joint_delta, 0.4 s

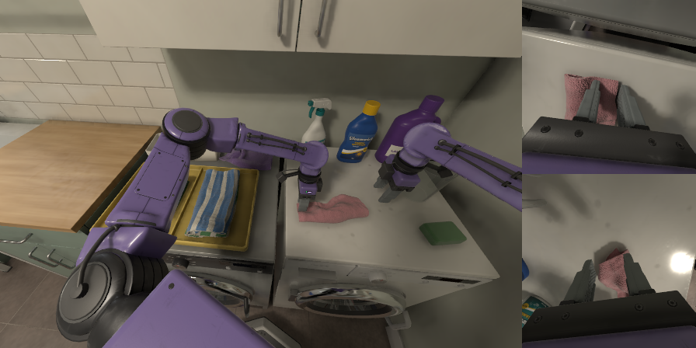R joints 112 11 56 60 -31 -87 -52, 634 -86 108, 8 4 -100, -89 -44 -9, 44. L joints 107 29 60 89 -42 -84 10, 523 122 20, -10 -6 -99, 89 44 -11, 29. Torso joints 706. Base. Head 32 46. Camera 117 43 573, 59 37 -72, 53 -85 0

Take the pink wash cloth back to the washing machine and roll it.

R497497501492502497498500 L496495496495494502500490 B500500500
